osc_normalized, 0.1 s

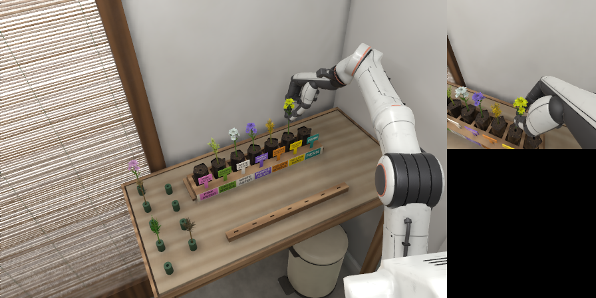R 742 -101 185, -2 44 -90, 100 8 2, 0, tips 22 56 176, 23 75 178, 9 64 89, -15 60 80, -31 59 72. Base. Camera -80 356 918, 70 -19 -68, -33 -94 -8

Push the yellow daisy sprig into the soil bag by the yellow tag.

[0.000, 0.000, -0.014, 0.000, 0.000, 0.000, 1.00, 0.000, 0.000, 0.000, 0.000, 0.000, 0.000, 0.000, 0.000, 0.000, 0.000, 0.000, 0.000, 0.000, 0.000, 0.000, 0.000, 0.000, 0.000]
